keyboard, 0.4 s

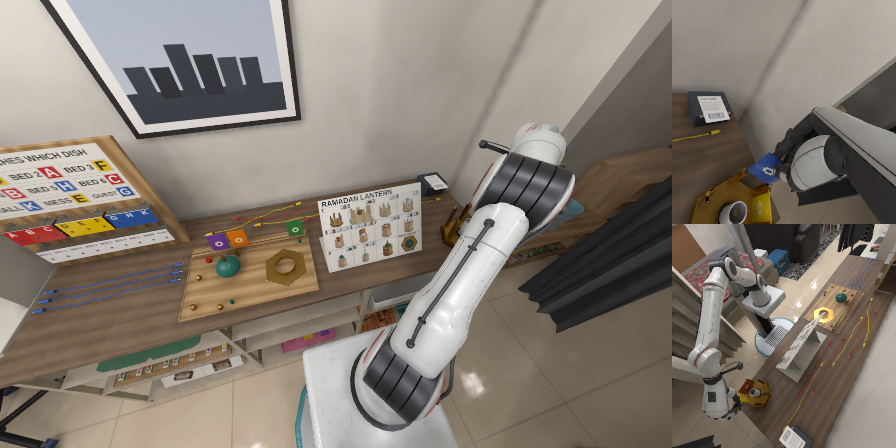R 617 554 700, 4 100 3, 64 -5 76, 0, tips 22 56 176, 35 74 178, 8 74 178, -15 61 79, -31 59 72. Base. Head -15 48. Camera 1597, 0 74 67, 100 0 0

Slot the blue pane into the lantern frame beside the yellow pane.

> d1 f19 s1 l1
